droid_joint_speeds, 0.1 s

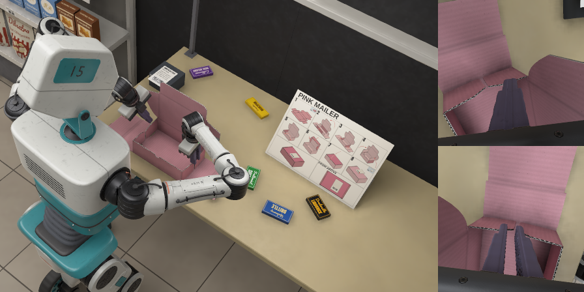R joints 84 37 -95 104 -106 79 -24, 480 -136 73, 17 1 -98, -98 -8 -18, 14. L joints 109 34 -124 118 -115 54 2, 487 116 100, 42 -11 -90, 91 0 42, 0. Torso joints 370. Base. Camera -507 -813 1635, 55 32 -77, 62 -78 11

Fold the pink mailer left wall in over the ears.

[0.00, 0.00, 0.00, -0.01, 0.00, 0.00, 0.00, 0.89, 0.39, 0.51, -0.17, 0.17, 0.79, -0.14, -2.18, 1.00, 0.000, 0.000, 0.000, 0.00]
